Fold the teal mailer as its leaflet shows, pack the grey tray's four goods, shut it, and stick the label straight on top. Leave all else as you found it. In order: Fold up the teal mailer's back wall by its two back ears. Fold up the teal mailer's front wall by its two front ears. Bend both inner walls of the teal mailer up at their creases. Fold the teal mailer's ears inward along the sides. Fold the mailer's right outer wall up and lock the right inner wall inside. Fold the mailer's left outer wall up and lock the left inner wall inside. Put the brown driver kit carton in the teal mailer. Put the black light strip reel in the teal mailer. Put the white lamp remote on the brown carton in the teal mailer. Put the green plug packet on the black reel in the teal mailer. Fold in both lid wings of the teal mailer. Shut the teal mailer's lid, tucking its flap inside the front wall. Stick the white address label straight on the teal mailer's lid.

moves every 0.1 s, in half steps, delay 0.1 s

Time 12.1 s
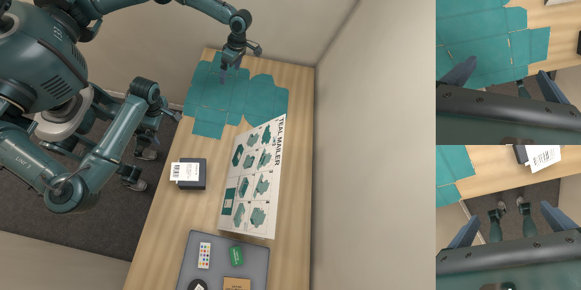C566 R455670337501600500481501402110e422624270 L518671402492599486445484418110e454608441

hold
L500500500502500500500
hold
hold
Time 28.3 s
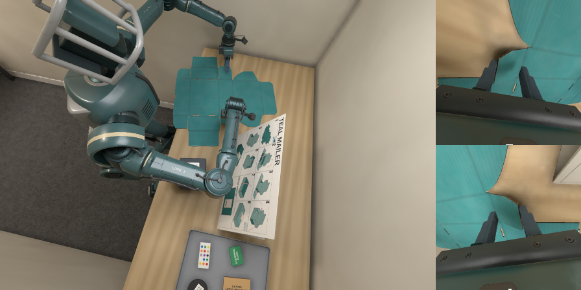C566 R521711376500594533501533406039e505662284 L519712452500594467502467406041e448643485

R504510519515484538478 L506510481485518536471
R505522515504484542500 L505520483496518542500
R503520515492486539500 L503518482508516542500
R501514516477488536500 L501514484523512537500e577504419
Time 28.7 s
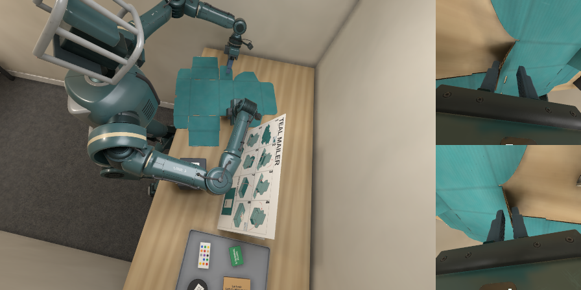C566 R522712380476589539501541409012e505667289 L520714448477589460501459409028e460647477

R503512517465490534500 L503512484536508534500
R503510517459492531500 L503508484540508532500
R503508515462494527488 L503508484539508530488
R502504509474496517500 L502504490527504520500
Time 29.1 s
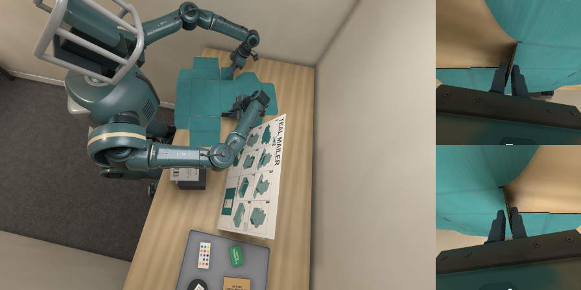C566 R522715384451585517500520402012e507666312 L521716444452586481502480402012e475649459

hold
hold
hold
hold
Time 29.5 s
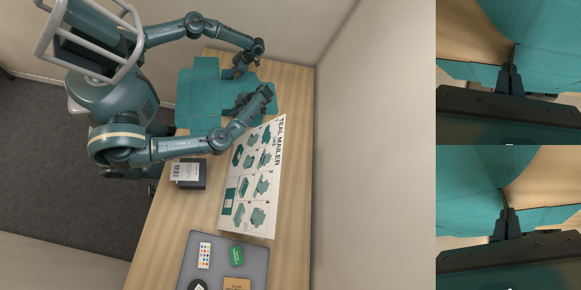C566 R522715385443582506501508400002e506665323 L521717443444583493501492400003e479651451

R501496494513500484500 L499496496487502485500
R498492487525498468500e513492394 L495490495475502471500
R496490481532496460500e510492380 L491488492469504461500
R494490480535494458500e500496386 L492490490467508459500
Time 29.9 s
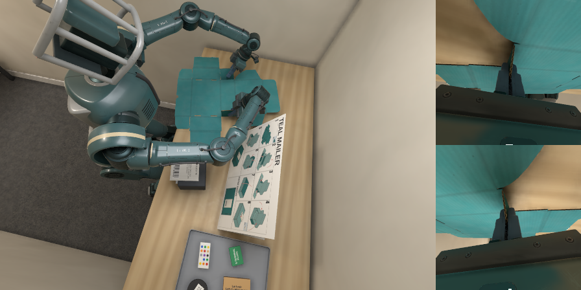C566 R522714383455588515505519402002e508665313 L520716443456588483498481402002e475647460

R492490478535490456500 L490490490466510457500
R492490478534488454500 L490492488466512455500
R492492480534486454500 L490492488469516453500e422504566
R491492482531482455500 L488494489470518455500e426510555
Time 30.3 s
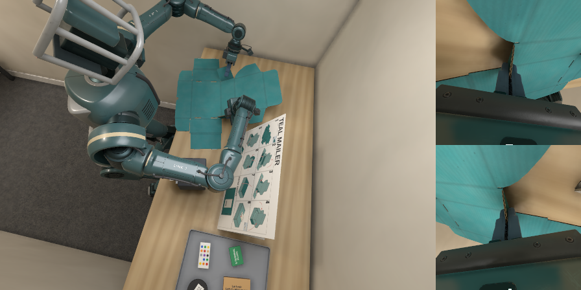C566 R520712378482592536521539410002e506665290 L518713441484592464482461410002e459645478

R493494482531478455500 L488494487470522455500e432520546
R493494484529476455500 L490494490472524456500e435524538
R491492484529474457500 L490494488474528456500
R491490486529472457500 L490494490474530458500
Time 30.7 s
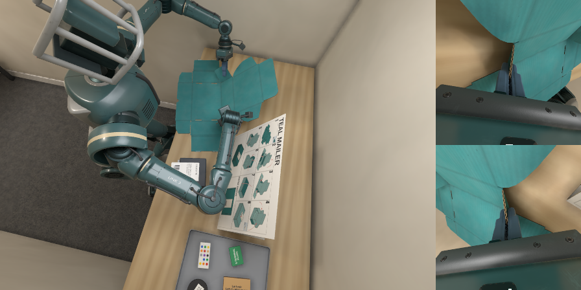C566 R518711374503584554548546425002e500667273 L516712440506584446455454423002e444648488

R493490486527468458500 L490494490476534458500
R492490488523466458500 L492494490480536457500
R492492488521464457500 L492496488484538458500
R492494490518462459500 L492496488486538458500
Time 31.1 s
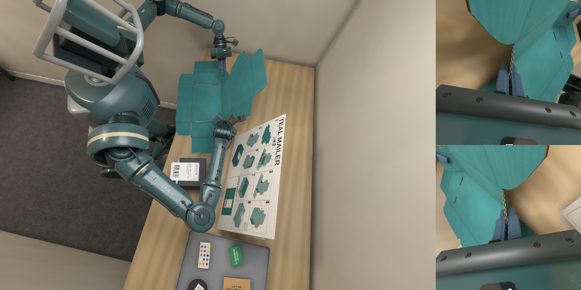C566 R516709371512571570576539448002e491669261 L514710439515570430427461444002e435654492

R494492491514460458500 L491496486488540459500
R494492491512460458500 L493496486492542460500
R493494493508458459500 L493498484496544458500
R493494493504458458500 L493500484498544459500e513508494
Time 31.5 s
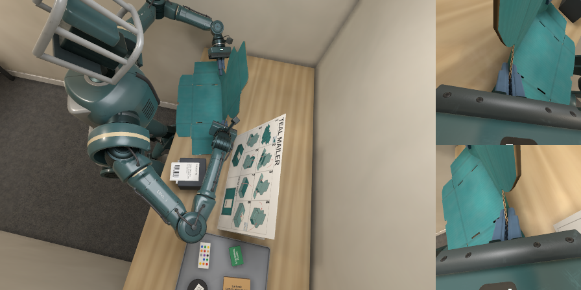C566 R515707368510559580595518475002e485670253 L513708437514559420406482470002e432659492

R493496496501460455500 L491502486502542458500
R492500498499464455500 L490504488505538454500
R489504502495466452500 L490508490509536453500
R489506504493466452500e505496503 L489510492511534453500
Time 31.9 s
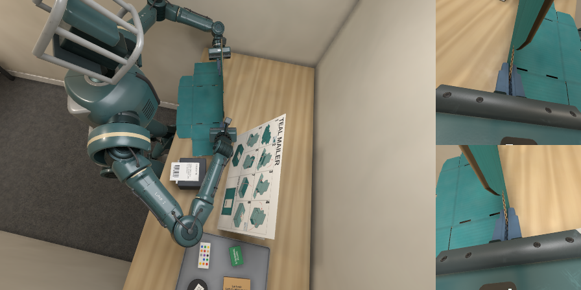C566 R513707366505555583598483505002e482671251 L511708436510554417402518499002e433661492

R489506506489468453500 L489510492515534454500
R489506506487470453500 L489510492518532453500
R489508506485472452500 L489512492520528453500e485494505
R489510506483474452500 L489514492520526451500e480494506
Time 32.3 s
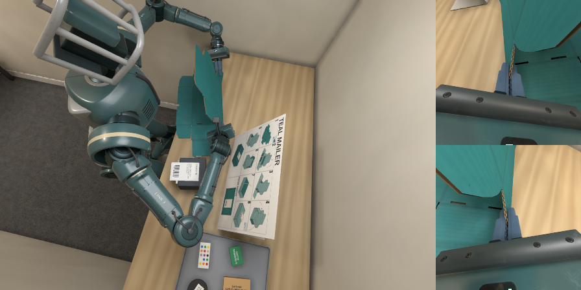C566 R511708366506558581586455526002e482670251 L509709436510558419413545521002e431662492

R486510507481478449500 L489516492520522451500e470496508
R486514507481480449500 L489518492520518449500e464498509
R486514507481484449500 L489518492522516449500e462496509
R488516508481486449500 L489518492522514449500e460494508
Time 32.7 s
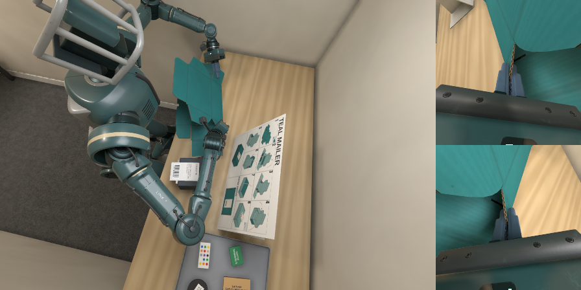C566 R508711366517565574555431548002e484670252 L506712435521564426443569544002e423661495

R491510506487490461500 L491514492518510461500
L497508493508504481500
R499502506499500496500
hold
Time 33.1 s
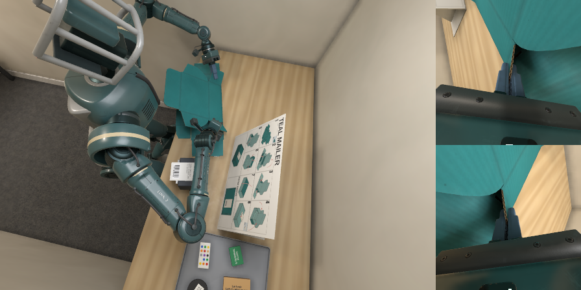C566 R507712367525566571540426554002e484671253 L505713435529566430457574552002e419660495

hold
R503498505507506514500 L505502495494494511500
R507490504517514536500 L509494496483486533500
R512486502523522549500 L513490496476480548500
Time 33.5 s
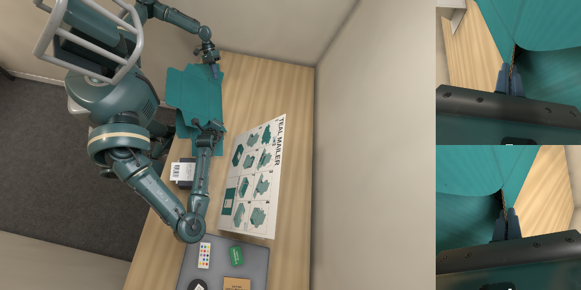C566 R508712367522565573546428551002e484671253 L505713435526565429451573549002e420660495

R514484503522524555500 L515488497475476552500
R514484503519526557500 L515488497477474555500
R514484503518530554500 L515490495481472553500
R514490503515532556500 L513494494485470554500e532494492
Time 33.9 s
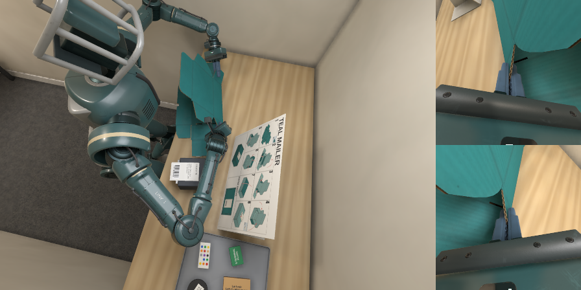C566 R510709366509559580582450528002e482670251 L508710436513558420417551523002e429662493

R513494505511534555500 L513496494487468555500
R513494505508534555500 L513498494489466555500
R511496504504534554500 L514500493493466554500
R513498505502536553500 L512500492498466553500
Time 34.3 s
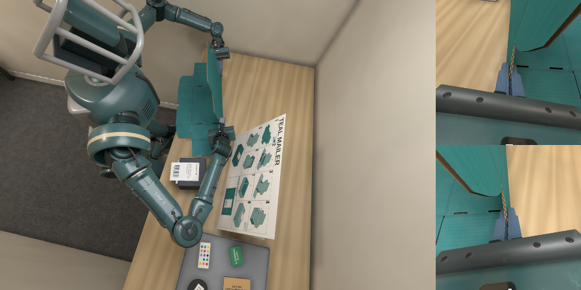C566 R513707366505555583598480507002e482670251 L510708436510555417402520501002e432661492

R511502506497538555500 L512504492502464553500
R511504508494538552500e518488512 L512508492504464552500
R509506508490538549500 L510510492506462550500
R509508508486540548500 L510512492511462549500e515476497
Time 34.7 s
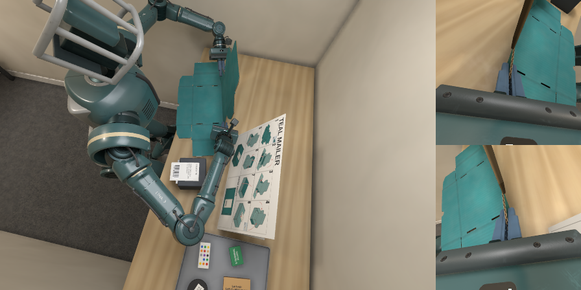C566 R516708366507558581596517480002e483670252 L513709436511558419405483474002e434660492

R509508508484538550500 L510512492515462550500
R508508510482534547500 L510510490519464547500
R508508510481530543500 L508510489522462543500
R506506509483524533500 L504508489528460534500
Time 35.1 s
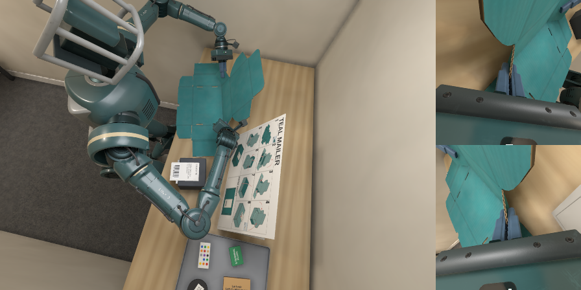C566 R518710367506569572576543452002e488668256 L515710435512570429427457446002e437655491

R502502509489516524500 L502504488532456525500
R501502506493510517500 L498500487535456517500e509450494
R503500507493508513500 L500500488538456516500e523446486
R503502507493508513500 L501502486540456514500
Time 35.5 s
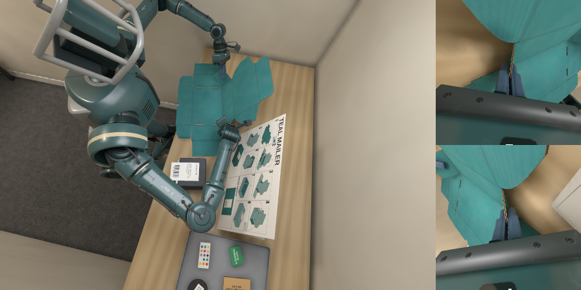C566 R518711367503576565562550439002e492666260 L515711433518586453458463417002e438647490

R503502507493506513500 L501502486542454514500
R501500506496504509500 L503502486543456511500
R501500506499502506500 L503500486544456507500
R501500506500502502500 L503500486542456504500
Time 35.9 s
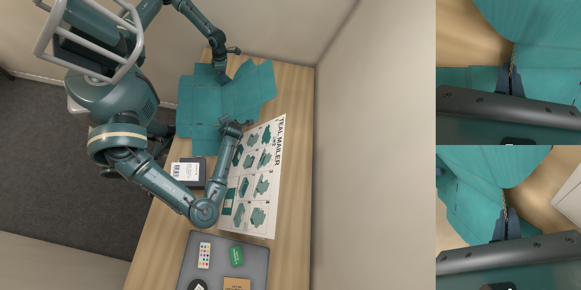C566 R519711368500580561554551433002e494665263 L515711430521598493496494400002e451633482

R499500504500502502500 L503502486542456502500e572456427
R499498504 L505502487544456503500e577462411
R499500504500502502500 L505502487544456503500e576476403
L507504487545456501500e570488402
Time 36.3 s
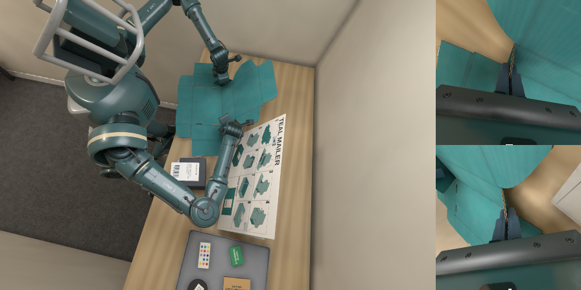C566 R519711368500580559553551432002e495665264 L516711428514594531528526408002e466626464

R501498504498502500500 L507504487543456500500e565500397
L506502491533466500500e546508421
L505500495
L502498498504496499500
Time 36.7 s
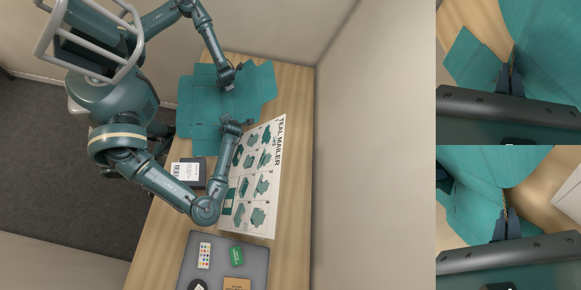C566 R519711368500581558552549430002e495665265 L516712426504585553547545424002e476627449

hold
hold
R497500504496506501500 L502498498496504499500
R496498507485516501500 L502498500492508498500
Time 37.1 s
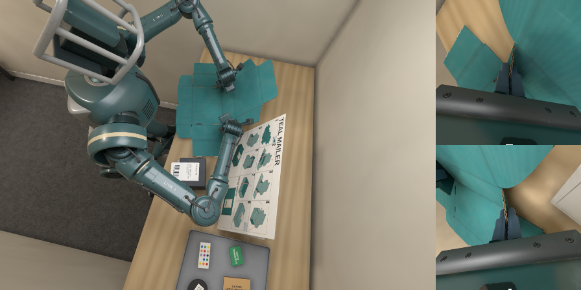C566 R519711368501582558552549430002e495665265 L516712426504584553547546425002e476627449

R496498509477524502500 L501498504482518498500
R496496511471530500500e531466547 L501496506467532500500
R496496511465534499500 L500496510457542500500
R496496511464536499500 L500498510455546499500
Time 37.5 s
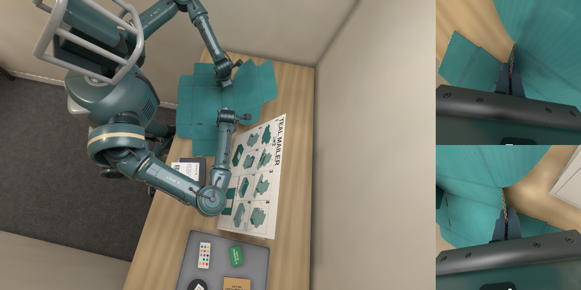C566 R518710369510591541537534414002e500660271 L516712427512592537533531411002e471626458

R498498512465536499500 L500500512455544499500
R498498512465536499500 L500500512455544499500
R499500514462538499500 L500502510458540498500e437532563
R499500514460540498500 L500504508464534499500e450532545
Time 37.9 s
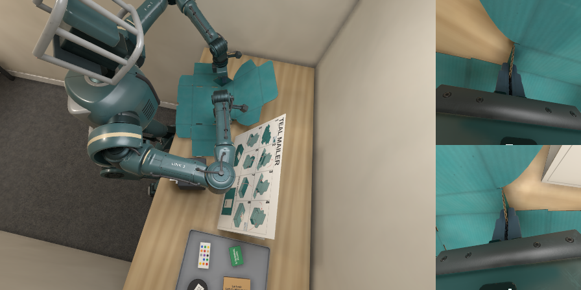C566 R518710371518598511512509401002e506654288 L516711430519598500502499400002e455631477

R501502515460542498500 L502504509469530500500
R501502515458544498500 L503504507471530500500
R503504515458544498500e492486611 L503506507473528501500
R503504515458544498500e482472611 L503506507473528501500
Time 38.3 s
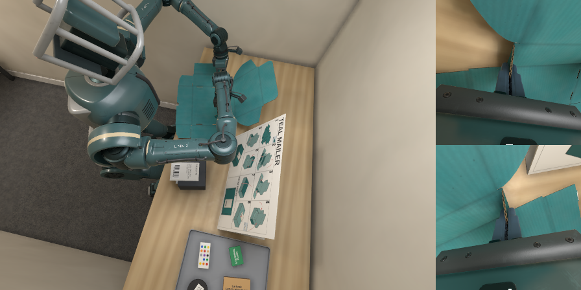C566 R518710374516595474480477405002e509650310 L516711432517595473480477405002e446638485

R504504513462540495500e477480604 L503506507476526497500
R504502509469532492500e478496581 L503504505478524496500
R504500499490514488500 L507502497488518489500
R503494486514488478500 L511500488498510481500
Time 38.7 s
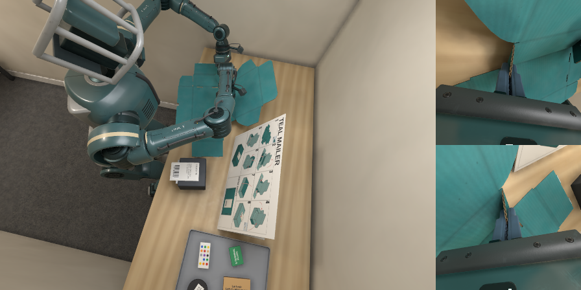C566 R518711376508585447456455422002e505647331 L517711433513588455463462415002e443644488

R500492478532468472500 L514498482503504474500
R499492475536458471500 L514498482505502473500
R498492477532454470500 L513498484505500473500
R498492477531454469500 L511498484505500473500
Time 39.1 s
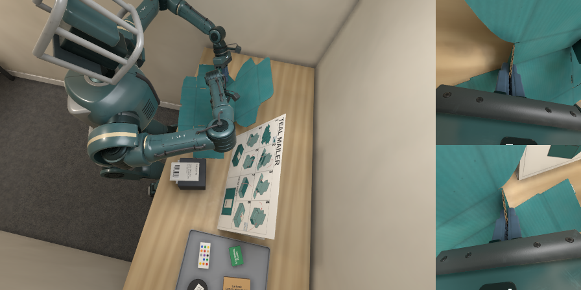C566 R518709371535589471470481406002e507641317 L520710430529585455454471416002e440646490

R498494477529452469500 L511498484505500473500
R501496476525450468500e493488411 L514498482503500472500e493496503
R501496476521448467500e489494412 L514500482503500472500
R500496478518446469528e481502409 L511500484503498472528
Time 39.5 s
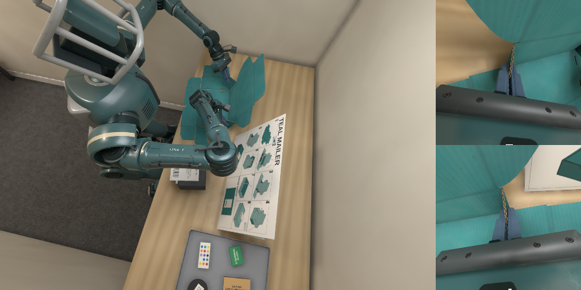C566 R518709365558581505503503400002e507638298 L523710427547577457450483415002e437646491

R499498485513460476500e485506432 L507502487502500478500
R497500493504480489500
L502500498500500498500
R500502500500500500500
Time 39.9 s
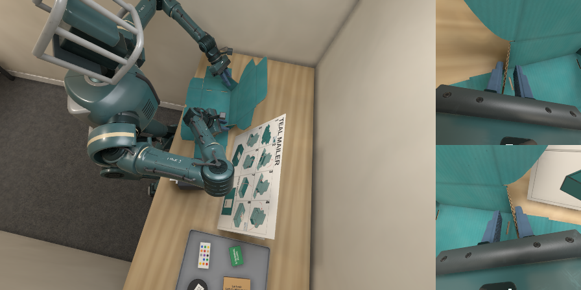C566 R518708363565572525527508404030e505639284 L524710425556571458448490415030e436647491

R500500498 L500500500
hold
hold
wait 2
R479478492500500502500 L476474516500498502500
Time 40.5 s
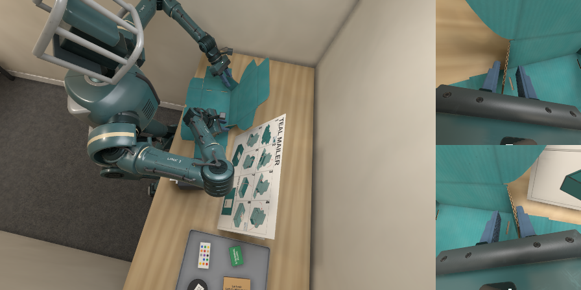C566 R518708363565572525527509404030e504639284 L524710424556571458449490415030e436647491

R458458488499498504510 L451450533501494504510
R452460497498498512500 L436454546502488513500
R459480510496500522500 L437480551503482525500
R465494522496502532500 L438498557505474536500
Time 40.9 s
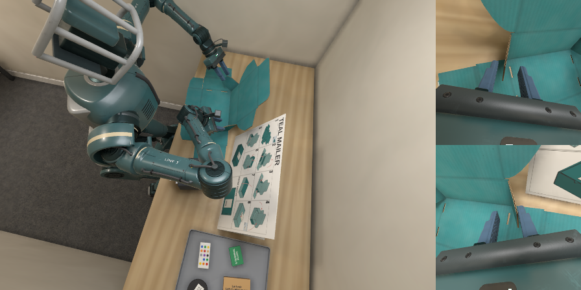C566 R511702361562574525528509404039e503635282 L515702431555574461453489412040e425646494

R466500526495502538500e500480520 L435504559506470542500
R470504529494502542500e502486521 L433508560506468544500
R474508529493502544500 L433510560505468546500
R475508524493502546500 L433508562507468546500
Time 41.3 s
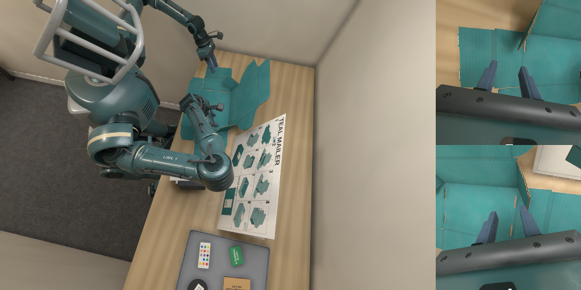C566 R504702367541589521524512404040e503631287 L502702443539588474476482405040e416646496

R474506519493502546500 L433506560507468546500e488492500
R474504519495504546500 L431506560507466546500
R474502517494504542500 L434506556506470542500
R484500511497500526500 L458504537505480527500
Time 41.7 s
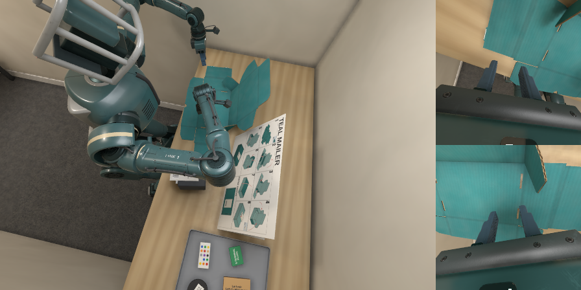C566 R498703372505599515516514402040e505636291 L485704457509598485509484402040e411646496

R493500503498500510500
hold
R500500500500500500500
hold
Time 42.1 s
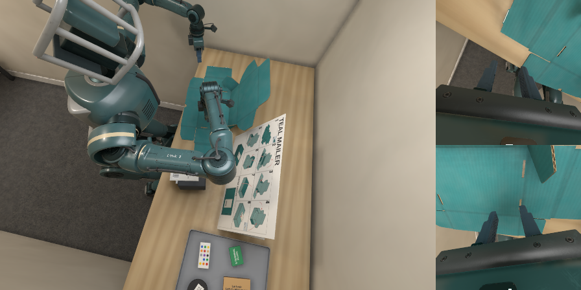C566 R496703373498599514515514402040e506636291 L482704460502599486516486402040e411646496

B499500499
B492502489
B480504472
B467507454
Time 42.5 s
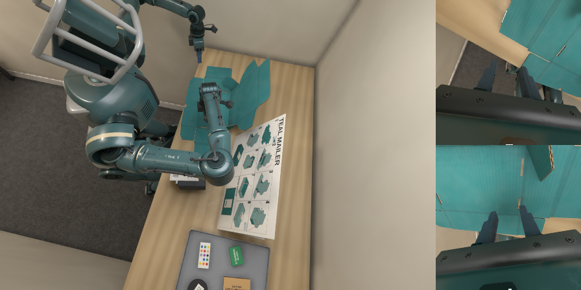C566 R495703371498599514513514402040e504636290 L482704458502599487513486402040e412646496

B458509443
B456510440
R500500500 B460509445
B470506458
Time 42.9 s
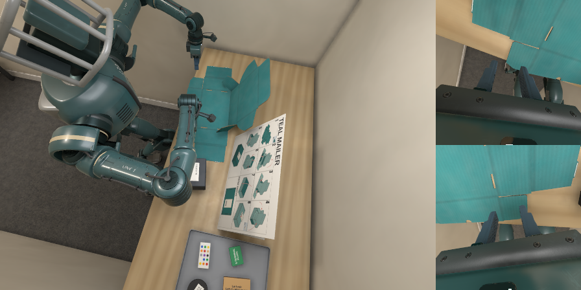C566 R477703357500599514497514401040e476636277 L479704446500599487497487401040e416646495

B483503476
hold
L502502500
hold
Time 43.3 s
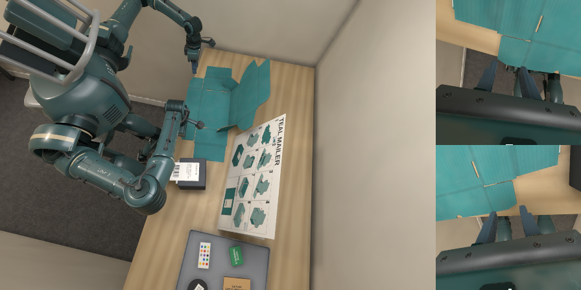C566 R470703353501599514491514401040e459636272 L478704441499599487491487401040e419646493

hold
hold
hold
R500536502 L500536502
R500570502 L499568504
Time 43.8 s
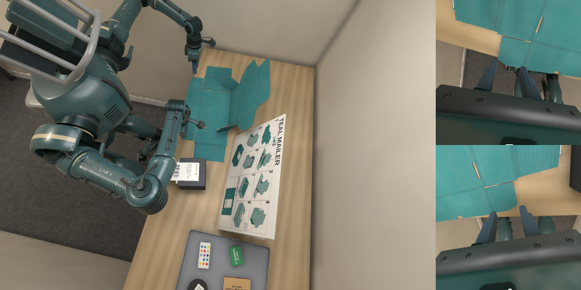C566 R471703353501599514491514401040e460636272 L478704441499599487491486401040e419646493

R500576502500498500500 L500574502
R500556502 L500556500
R498532500 L498532500
hold
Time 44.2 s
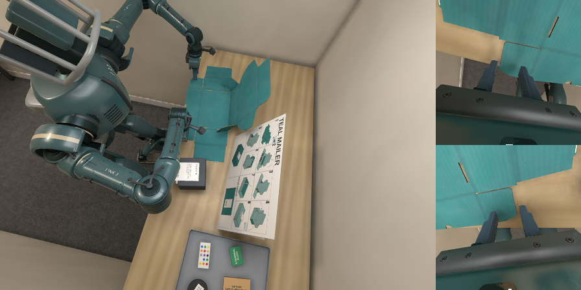C566 R471716353501599514492514401040e462644273 L478718441499599486491486401040e420648493

R500500500
hold
hold
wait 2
R502500500
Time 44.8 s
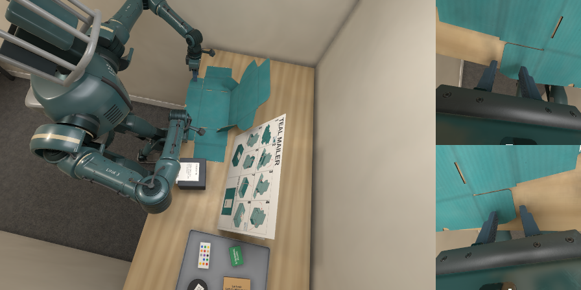C566 R471718353501599514492514401040e462645273 L478719441499599486491486401040e420648493

hold
hold
hold
R498504500 L500506500
R498516502500502500500 L500516500
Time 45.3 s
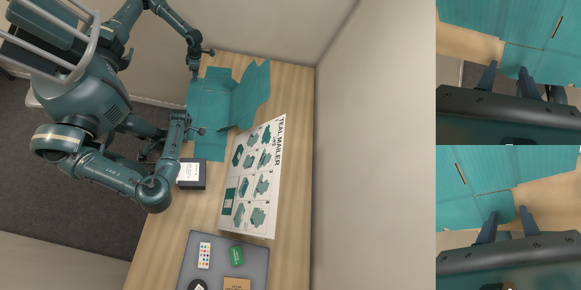C566 R471718353501599514492514401040e462645273 L478719441499599486491486401040e420648493

R497520505 L500520498
R498514508 L501514494
R500506508 L500508492
R502504511 L500506488
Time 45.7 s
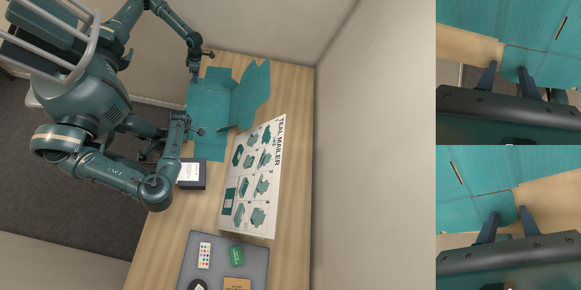C566 R470721355501599514491514401040e463647275 L478722441499599487491487401041e421648493

R502504513 L499504485
R501502515 L497502483
R501502515 L499500485
hold
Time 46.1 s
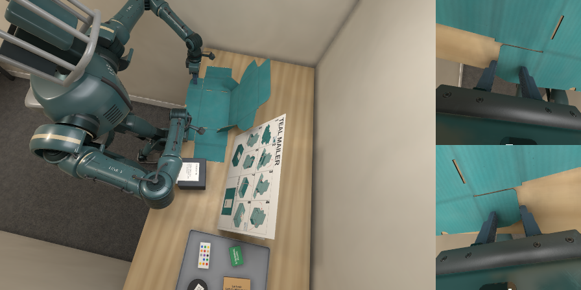C566 R470721356501599512490512401042e463647277 L478722439499599488491488401042e423648492

hold
hold
R502496509 L499496494
R501490504 L499492494
R501484504 L497486493
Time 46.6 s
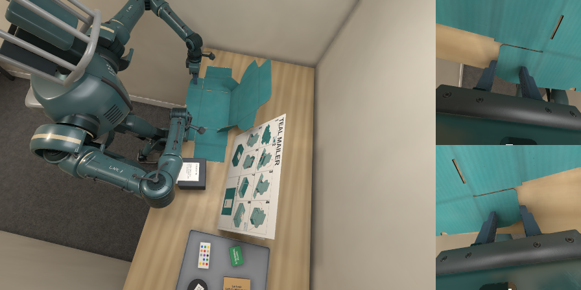C566 R471721356501599512491512401041e464647277 L478722439499599488491488401042e423648492

R501480506 L497480493
R502476511 L500476492
R502474513 L500474490
R502474513 L498476487
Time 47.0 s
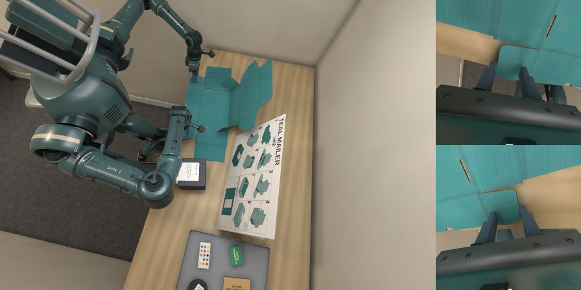C566 R471717356501599513491513401041e463645276 L478718439499599488491488401041e422648493

R502478511 L498480489
R499496494 L501496506
R497514475 L504516523
R498532471 L503534527
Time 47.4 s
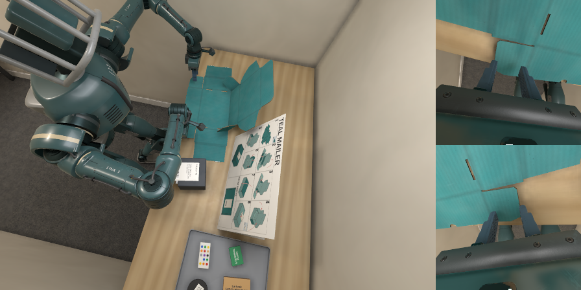C566 R470715355501599514491514401040e462644274 L478716440499599487491487401040e421648493

R498542481 L500540518
R500532500 L500530502
R502512513e507500516 L500512488
R502502519 L500502482
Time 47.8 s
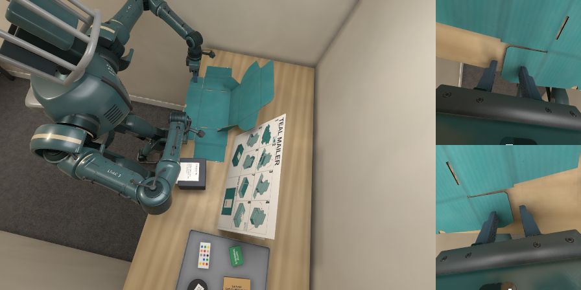C566 R470721353501599514491514401040e462648273 L478722442499599487491487401041e420649493

R502498519 L498500481498500500500
R501488515506500499500 L497490483494502501500
R502476509513500498500 L498478487487502502500
R501466515521500498500 L499468484479500502500
